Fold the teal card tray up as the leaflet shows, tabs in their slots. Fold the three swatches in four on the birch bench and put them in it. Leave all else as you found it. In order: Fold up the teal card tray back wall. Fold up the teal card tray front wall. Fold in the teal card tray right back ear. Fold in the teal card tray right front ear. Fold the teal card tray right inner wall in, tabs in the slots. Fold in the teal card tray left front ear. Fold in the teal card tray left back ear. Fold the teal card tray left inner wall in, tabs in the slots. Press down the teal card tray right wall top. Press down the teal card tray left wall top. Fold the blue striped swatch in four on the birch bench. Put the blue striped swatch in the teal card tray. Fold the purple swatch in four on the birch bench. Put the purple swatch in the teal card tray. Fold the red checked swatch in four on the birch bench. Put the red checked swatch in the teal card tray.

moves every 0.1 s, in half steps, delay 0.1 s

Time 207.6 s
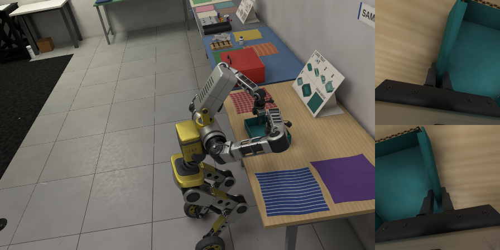C537 R581799574500600503513503401018e569731502 L574802630501600500513500401009e526722678

hold
hold
hold
hold
R501506493494500501500
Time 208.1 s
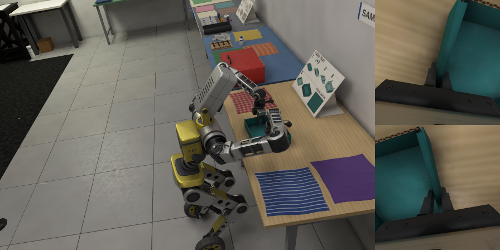C537 R581799574500600503513503401017e569731502 L574802630501600500513500401009e526722678

R501502493497500500500
R501498493502500501500
R499496494504500501492
R500496497504500501493
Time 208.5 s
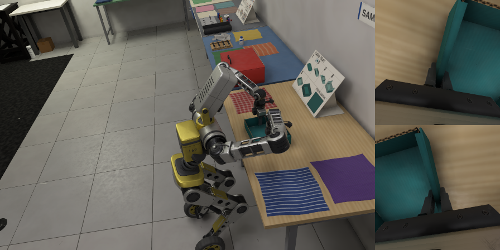C537 R581799573500600505512505401013e568732500 L574802629501600500513500401009e526722678

R501496498502498501494
R500496500502498501494
R500496500503500502495
R500498500504500501500
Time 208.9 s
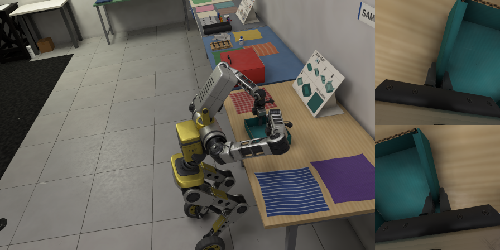C537 R581798572500600505513505401010e568731500 L574802629501600499513499401009e526722678

hold
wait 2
R500498500500500500500
R500498500497500500500
R500498500494500501500
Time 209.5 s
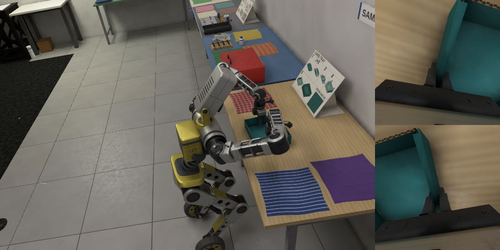C537 R581798572500600504513504401010e568731500 L574802629501600499512499401009e526722678

R500500500493500499500
R500502500493500499500
R500504500493500499500
R500504500493498499500
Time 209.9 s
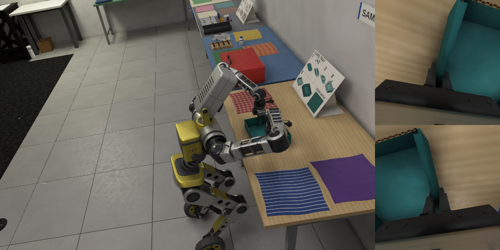C537 R581798572500600500512500401009e569730503 L574802629501600499512499401009e526722678

hold
hold
R500502500497500500500
hold
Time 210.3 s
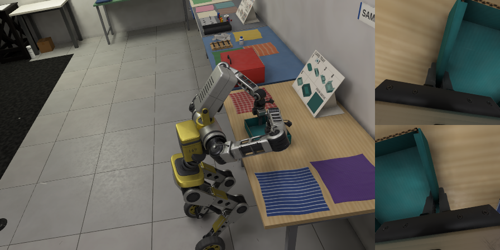C537 R581798572500600498513498401008e569730503 L574802629501600500513499401009e526722678

R500504500
R500508500500500500500
R500514500
R500518500500500500500
R500524500
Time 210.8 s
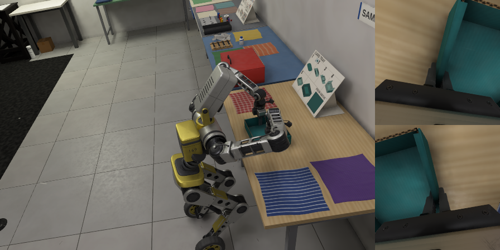C537 R581799572500600499513499401008e569731503 L574802629501600500512500401009e526722677

R500530500502500501500
R500534500
R500540500
R500542500499498502505
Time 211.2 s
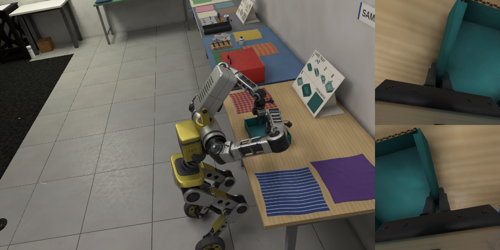C537 R581799572500600500513500401009e569731502 L574802629501600500512500401009e526722677

R500542500
R500542500
R500532500502500501505
hold
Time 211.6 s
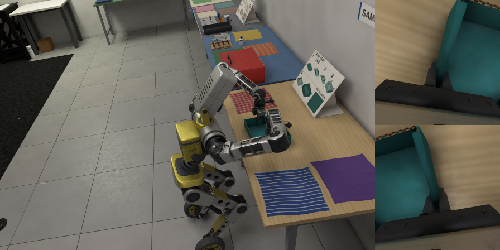C537 R581801572501600500513500401009e570732503 L574802629501600500513500401009e526722677

hold
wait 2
R500526500 L500512500500500503505
R500522500 L500516500
R500516500 L500522500
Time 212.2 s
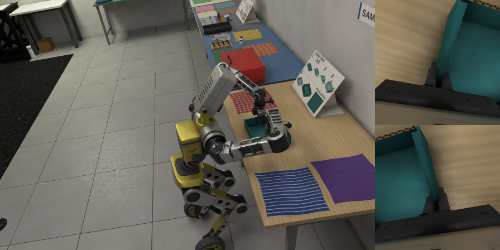C537 R581801572501600500513500401009e570732503 L574802629501600500513500401009e526723677

R500512500 L500526500
R500508500 L500530500
R499506502 L499534502
hold
L499534502499500502505
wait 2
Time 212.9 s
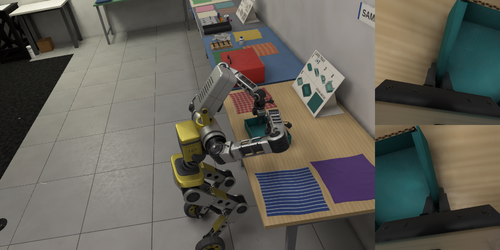C537 R581801572501600500513500401009e570732502 L574803629502600500512500401010e526723677

hold
hold
R500506500500500503490 L500524500499498504490
L500516500
R500504500 L500510500
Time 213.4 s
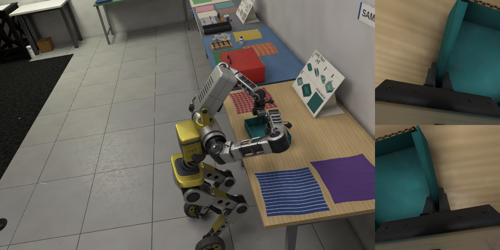C537 R581801572501600500513500401009e569732502 L574803629502600500513500401009e526723677

R500502500499500502513 L500504500499500504513
L500502500
R500498500500500503504 L499498502500498503518
R498490499 L498490499
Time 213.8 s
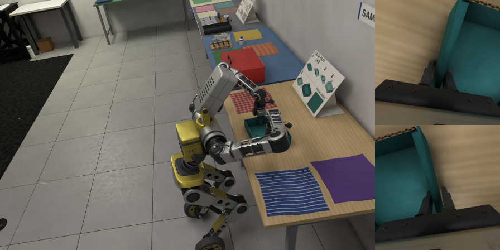C537 R581801572500600500513500401026e569732502 L574803629501600500513500401027e526723677

R500484500 L498482499
R500474500 L500470500
R500462500e490478500 L500456500
R500454500 L500448500
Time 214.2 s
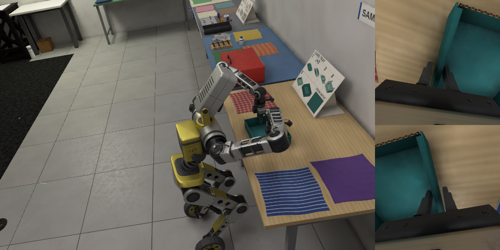C537 R581795572500600500513500401026e568729502 L574796629500600500513500401027e525720677

R499452502 L500446500
R500456500 L500452500
R500464500 L500460500
R500478500 L500476500
